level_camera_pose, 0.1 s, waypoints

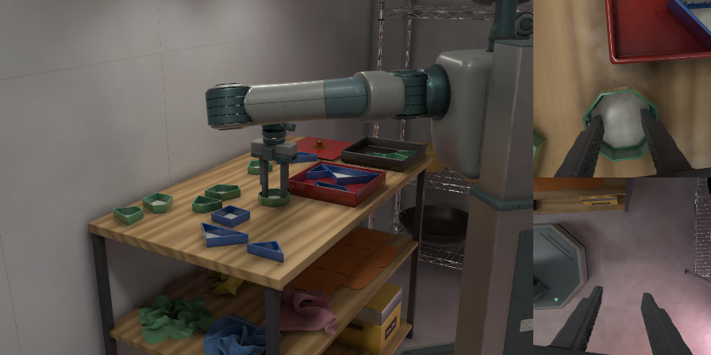R 796 409 1882, 0 100 0, 69 0 72, 52. L 15 618 1628, 0 100 0, 88 0 -47, 50. Base. Camera 637, 0 33 95, 100 1 0
R699602720500600500569500572052 L504655657500600500588500453050 B500500500

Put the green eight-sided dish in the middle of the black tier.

R699602720499600500570500572052 L504646658500600500588500453070 B500500499
